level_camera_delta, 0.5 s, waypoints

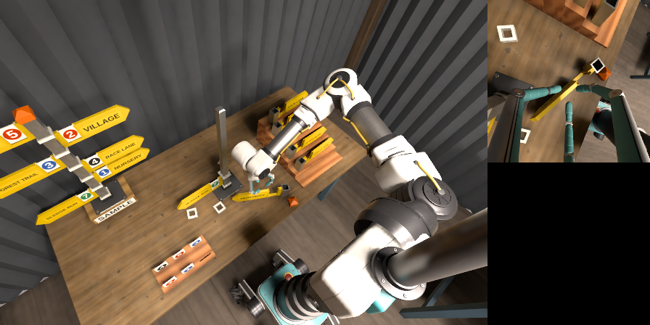R 107 985 507, 27 96 10, 52 -6 -85, 36, tips 0 -25 199, 21 12 199, -21 12 199. Base. Camera 1104, 3 84 53, 100 -3 0

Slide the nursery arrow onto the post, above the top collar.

R524519498491484487502t500499500i501501500m499501500 B500500500
